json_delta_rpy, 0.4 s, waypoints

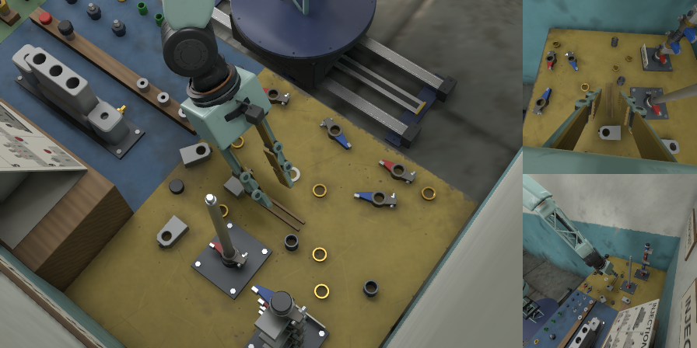R 798 534 99, 7 50 -87, 99 -12 1, 44. Camera 1136 862 1223, -28 -29 -91, -62 78 -6

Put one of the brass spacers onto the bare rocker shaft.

{"arm": {"position": {"x": -113.7, "y": 101.2, "z": -0.6}, "rotation": {"roll": -0.1, "pitch": 0.6, "yaw": 3.7}}}
